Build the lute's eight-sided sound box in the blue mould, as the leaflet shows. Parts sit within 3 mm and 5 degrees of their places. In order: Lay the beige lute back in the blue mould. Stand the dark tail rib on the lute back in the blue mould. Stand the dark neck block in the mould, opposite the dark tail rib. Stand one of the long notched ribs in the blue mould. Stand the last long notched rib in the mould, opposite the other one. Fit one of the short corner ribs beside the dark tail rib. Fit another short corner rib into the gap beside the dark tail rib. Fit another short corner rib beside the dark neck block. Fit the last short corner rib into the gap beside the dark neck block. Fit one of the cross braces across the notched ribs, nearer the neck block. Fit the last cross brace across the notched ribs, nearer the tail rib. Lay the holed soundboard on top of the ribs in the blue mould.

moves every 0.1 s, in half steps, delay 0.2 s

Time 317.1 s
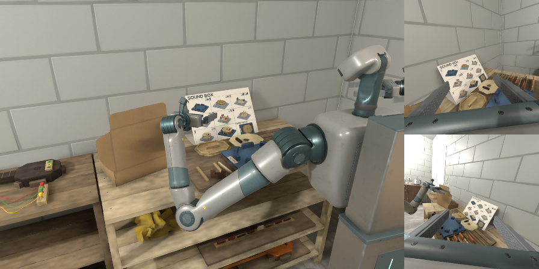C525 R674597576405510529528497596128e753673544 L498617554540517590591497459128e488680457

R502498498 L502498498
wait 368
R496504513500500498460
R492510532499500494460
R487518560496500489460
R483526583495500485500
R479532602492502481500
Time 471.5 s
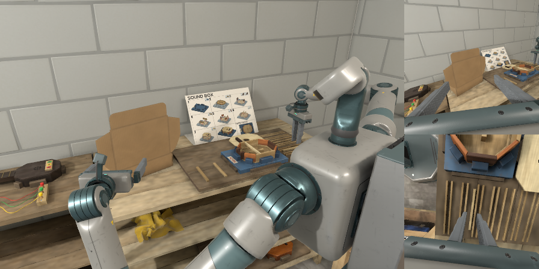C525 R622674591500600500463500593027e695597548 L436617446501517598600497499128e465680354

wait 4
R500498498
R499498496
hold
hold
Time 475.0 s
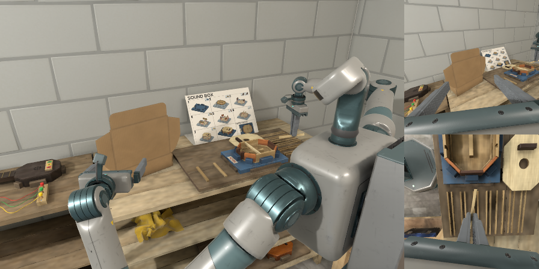C525 R614662588500600502484498599007e690593550 L435617446501517598600497499128e465680354

R450500475504544501500
R451498477504544499500
R451498477504546499500
R450498475504546499500
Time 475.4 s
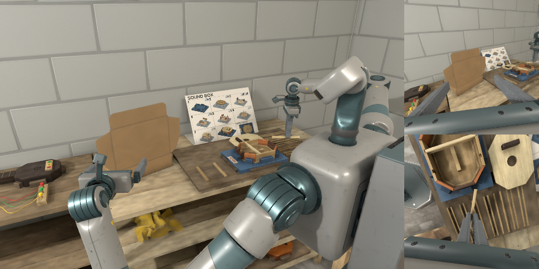C525 R607662584501600504508495600007e686590552 L436617446501517598600497499128e465680354

R452500474504546499500
R453498476502546500500e442476517
R453498476502546500500e440472516
R451498477504546497500
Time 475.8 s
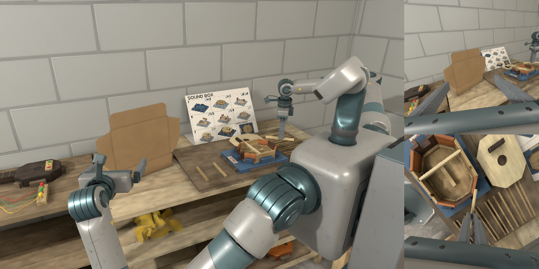C525 R598662580504600506535493593007e678587555 L435617446501517598600497499128e465680354

R452498474504544497500
R452500474504544497500
R453498476502546498500
R453498476502546498500
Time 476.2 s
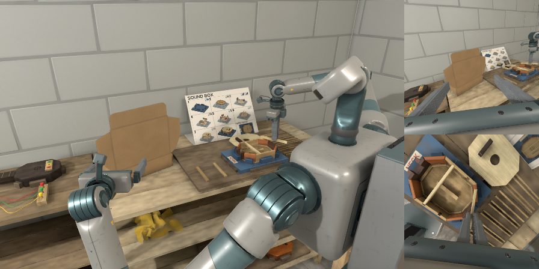C525 R589662576507600507560490580007e667582557 L435617446501517598600497499128e465680354

R453498476502546498500
R455498476502542498500
R459498477502538498500
R468498482502532498500e449484502
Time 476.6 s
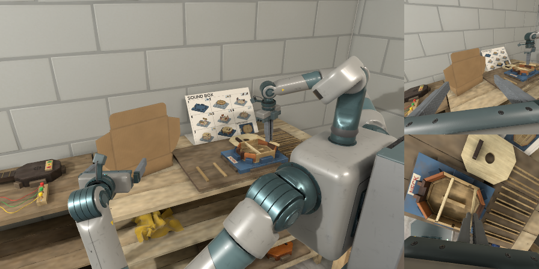C525 R580662572511599505579488560007e656579559 L435617446501517598600497499128e465680354

R477498488502524498500
R486498492500514500500
hold
hold
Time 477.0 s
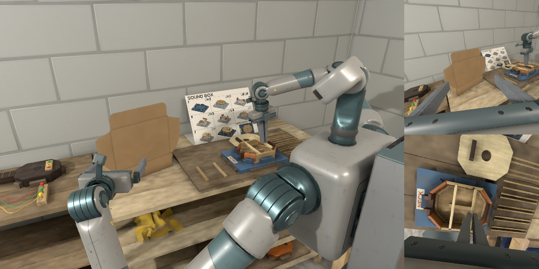C525 R574662569514599504590486542007e648576560 L435617446501517598600497499128e465680354

hold
hold
hold
hold
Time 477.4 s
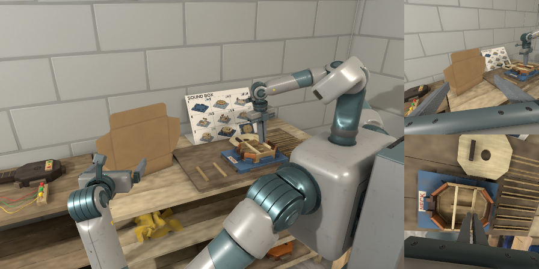C525 R573662569513599503591487540007e647576560 L435617446501517598600497499128e465680354

R504500499
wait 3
R502504502500500498500
R500510502
R500514502
R500512502
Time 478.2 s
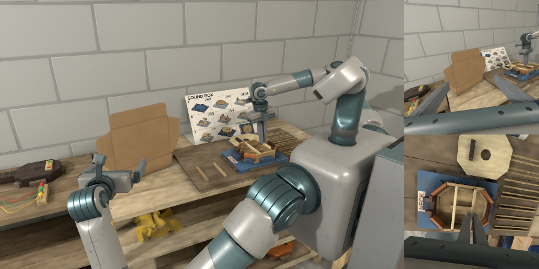C525 R573663569514599503591486540007e647576560 L435617446501517598600497499128e465680354

R502508502
hold
R502500502
hold
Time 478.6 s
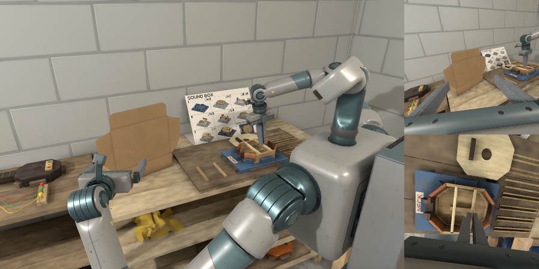C525 R573665569514599503591486540007e646577560 L435617446501517598600497499128e465680354

R500502502502500502500
R502502500505500503500
R502502498
R502500498
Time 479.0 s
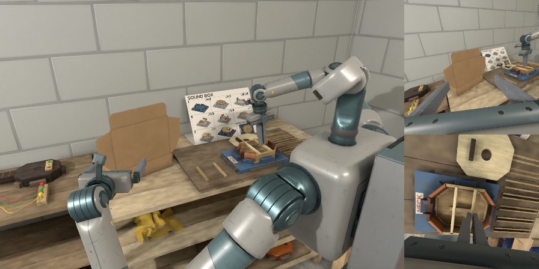C525 R573665570514599504591486540007e646578560 L435617446501517598600497499128e465680354

R500500498502500500500
hold
R500502498499500504500
R502504498498500509500
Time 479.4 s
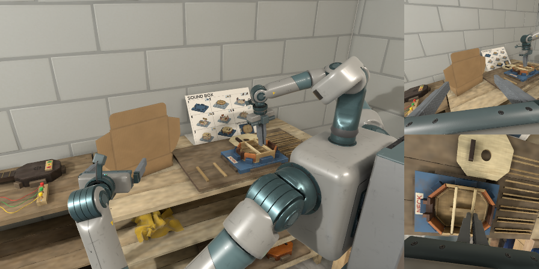C525 R573666570513599505591486539007e646578560 L435617446501517598600497499128e465680354

R504508497494500513500
R506510499493500516500
R506510499493500516500
R504508499495500515500
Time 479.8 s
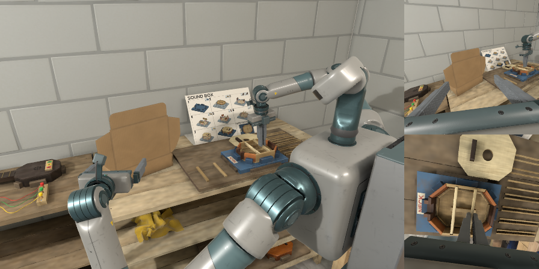C525 R573667569508600504591491540007e649579560 L435617446501517598600497499128e465680354

R502504500
hold
hold
hold
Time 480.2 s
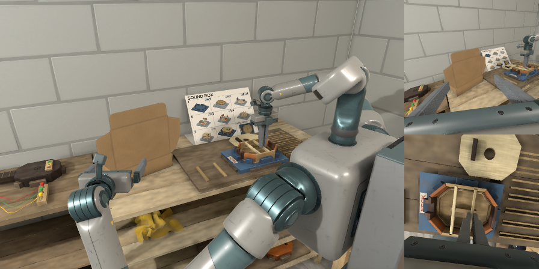C525 R573668569500600500592500540007e655582560 L436617446501517598600497499128e465680354

R502500500500500500521
hold
hold
hold
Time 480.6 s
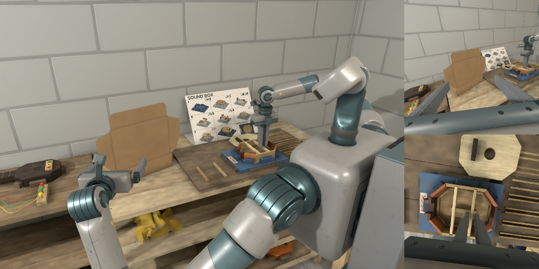C525 R573668569500600500592499540027e655582560 L435617446501517598600497499128e465680354

R502496498
R500480500
R498464502500496502500
R494460513505486503500
R488470525511474506500
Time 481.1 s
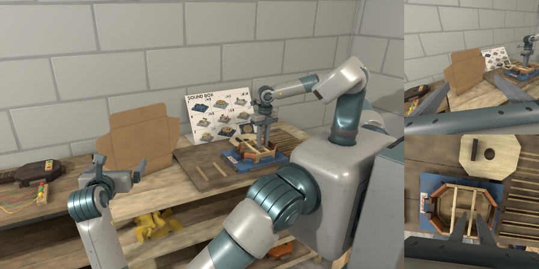C525 R573667570500600500592500540028e656582560 L435617446501517598600497499128e465680354

R482484534514464508500
R479492539516458509500e500500500
R477496541514456511500
R477498539515456513500
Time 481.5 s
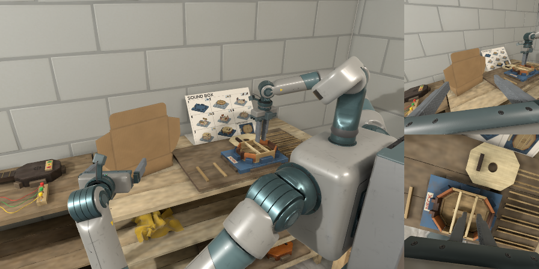C525 R570662574496600506584500554028e656581560 L435617446501517598600497499128e465680354

R477498539515458513500
R479500539515458515500
R479498541513458516500
R477498541511458516500
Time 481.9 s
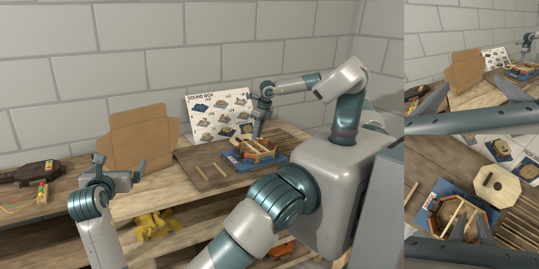C525 R566662581486598512567500575028e658582560 L435617446501517598600497499128e465680354

R477498539509456517500
R477498539510456519500
R477498539508456519500
R477498539508458519500e511524502
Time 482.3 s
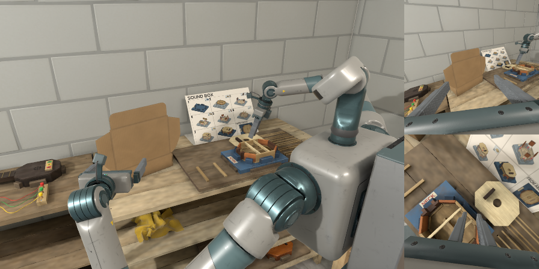C525 R561662588473595513545500589028e661587560 L435617446501517598600497499128e465680354

R477498539506458519500
R477496539506458519500
R477498539504456520500
R477498539502456520500
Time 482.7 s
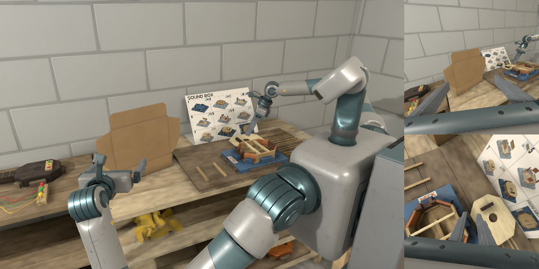C525 R557662595460591508520500598028e664592561 L435617446501517598600497499128e465680354

R477498537500456520500
R477498537500458520500
R477496537498458521500
R479500537498458521500
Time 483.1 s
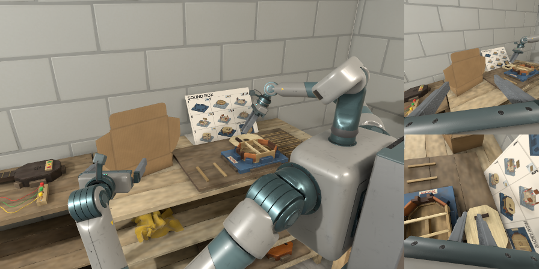C525 R553662603449586496493501600028e662598562 L435617446501517598600497499128e465680354

R478510535497458519500
R481526530497464515500
R486538521498474511500
R494544509499486506500
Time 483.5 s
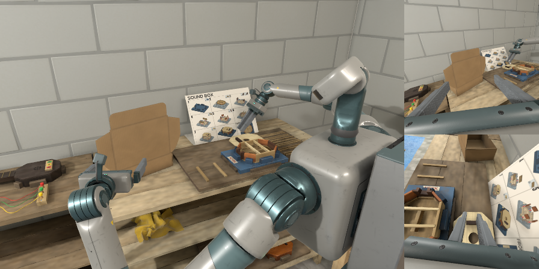C525 R549663609442579480468500595028e652606565 L436617446501517598600497499128e465680354

R498532502
hold
hold
hold
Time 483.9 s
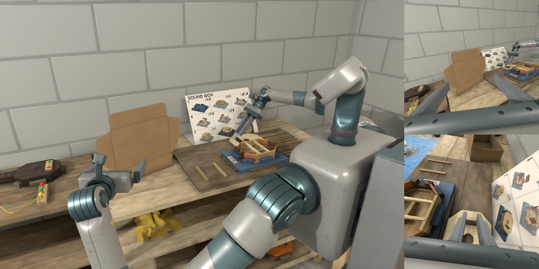C525 R547670611441577474459500591028e644612566 L435617446501517598600497499128e465680354

hold
R502498498500500500540
R504498497500500500540
R504498497500500500540
